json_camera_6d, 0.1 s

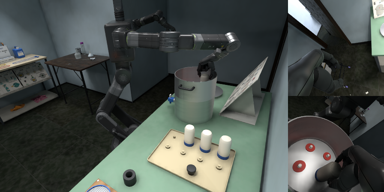R 350 -114 981, 8 88 48, -74 -27 62, 26, tips 15 18 124, 15 75 126, 7 44 68, -10 40 60, -21 39 55. L 242 -517 1537, 8 88 47, -100 8 2, 26, tips 15 -26 124, 24 -67 125, 6 -67 125, -10 -41 66, -21 -39 60. Base. Camera 641, -8 -87 -48
{"right": {"position": [0.350, -0.114, 0.981], "rotation": [-0.671, 0.401, -0.623, -0.737, -0.269, 0.620], "gripper": 0.026, "thumb": [0.015, 0.018, 0.124], "index": [0.015, 0.075, 0.126], "middle": [0.007, 0.044, 0.068], "ring": [-0.010, 0.040, 0.060], "little": [-0.021, 0.039, 0.055]}, "left": {"position": [0.242, -0.517, 1.537], "rotation": [0.018, 0.475, -0.880, -0.996, 0.082, 0.024], "gripper": 0.026, "thumb": [0.015, -0.026, 0.124], "index": [0.024, -0.067, 0.125], "middle": [0.006, -0.067, 0.125], "ring": [-0.010, -0.041, 0.066], "little": [-0.021, -0.039, 0.060]}, "base": [0.000, 0.000, 0.000]}

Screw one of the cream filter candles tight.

{"right": {"position": [0.350, -0.114, 0.980], "rotation": [-0.687, 0.394, -0.610, -0.722, -0.278, 0.634], "gripper": 0.012, "thumb": [0.016, 0.030, 0.122], "index": [0.017, 0.061, 0.123], "middle": [0.007, 0.044, 0.066], "ring": [-0.010, 0.041, 0.058], "little": [-0.021, 0.039, 0.054]}, "left": {"position": [0.242, -0.517, 1.536], "rotation": [0.018, 0.475, -0.880, -0.996, 0.081, 0.024], "gripper": 0.026, "thumb": [0.015, -0.026, 0.124], "index": [0.024, -0.068, 0.125], "middle": [0.006, -0.067, 0.125], "ring": [-0.010, -0.041, 0.066], "little": [-0.021, -0.039, 0.059]}, "base": [0.000, 0.000, 0.000]}
